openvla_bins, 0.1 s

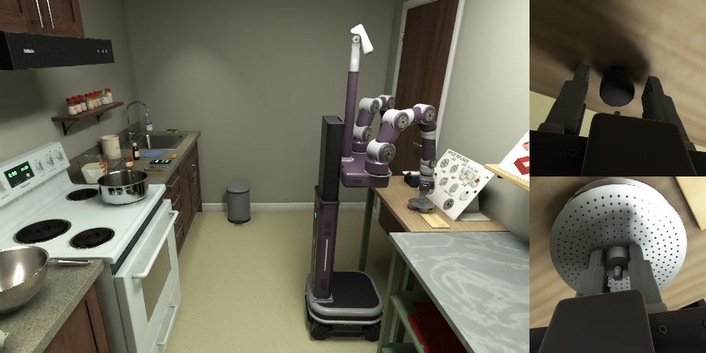R 860 132 1801, 0 94 35, -44 32 -84, 24. L 761 7 2196, 0 94 35, 25 34 -91, 54. Base. Camera 808, 0 -94 -35

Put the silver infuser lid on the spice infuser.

128 128 128 128 128 128 102 128 128 128 128 128 128 146 128 128 128
